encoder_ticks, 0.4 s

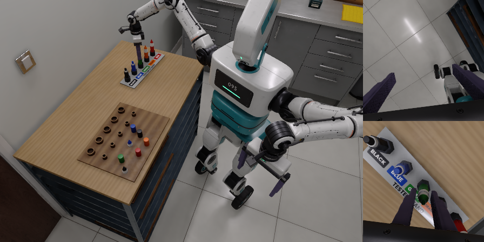R joints 3 128 -74 77 -20 54 143, 138 -733 100, 1 1 -100, -51 -86 -1, 33. L joints -17 130 35 103 130 -93 32, 388 327 308, 0 0 -100, 0 -100 0, 128. Torso joints 382. Base. Camera 865 448 1129, -43 -46 -78, -74 67 1
2087,3500,1211,2929,1822,2663,3673,33,1854,3523,2451,3217,3522,993,2413,128,382,0,0,2048

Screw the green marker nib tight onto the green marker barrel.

2176,3483,1214,2927,1711,2692,3396,33,1854,3523,2451,3217,3523,992,2413,128,382,0,0,2048
